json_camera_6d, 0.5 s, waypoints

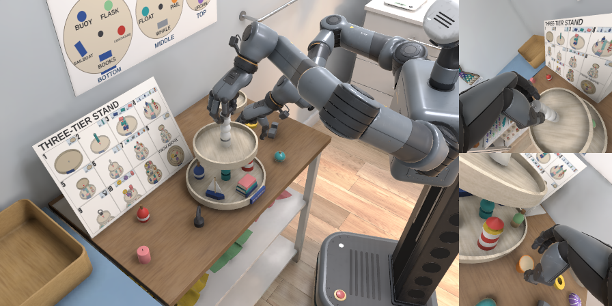R 76 -61 1393, 0 73 68, -98 -14 15, 49, tips 17 14 124, 26 79 125, 6 80 124, -13 40 67. L -14 -109 1149, 1 72 69, 74 -47 49, 28, tips 16 -24 124, 26 -69 125, 6 -69 125, -13 -40 66. Base. Camera 970, 0 -74 -68
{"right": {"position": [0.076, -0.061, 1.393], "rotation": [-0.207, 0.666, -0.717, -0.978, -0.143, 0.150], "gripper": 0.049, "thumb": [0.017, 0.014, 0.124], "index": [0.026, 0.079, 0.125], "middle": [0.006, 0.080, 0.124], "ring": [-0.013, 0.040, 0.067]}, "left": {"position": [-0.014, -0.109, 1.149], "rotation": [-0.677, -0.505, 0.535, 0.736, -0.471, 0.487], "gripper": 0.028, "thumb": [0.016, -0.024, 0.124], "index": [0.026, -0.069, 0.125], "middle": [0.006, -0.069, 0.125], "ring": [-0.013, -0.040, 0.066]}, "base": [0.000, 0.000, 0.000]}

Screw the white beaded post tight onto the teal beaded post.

{"right": {"position": [0.076, -0.061, 1.393], "rotation": [-0.207, 0.665, -0.717, -0.978, -0.143, 0.149], "gripper": 0.049, "thumb": [0.017, 0.014, 0.124], "index": [0.026, 0.079, 0.124], "middle": [0.006, 0.080, 0.124], "ring": [-0.013, 0.040, 0.067]}, "left": {"position": [-0.014, -0.110, 1.148], "rotation": [-0.871, -0.335, 0.359, 0.491, -0.587, 0.643], "gripper": 0.010, "thumb": [0.017, -0.030, 0.122], "index": [0.025, -0.064, 0.124], "middle": [0.006, -0.064, 0.124], "ring": [-0.013, -0.040, 0.066]}, "base": [0.000, 0.000, 0.000]}
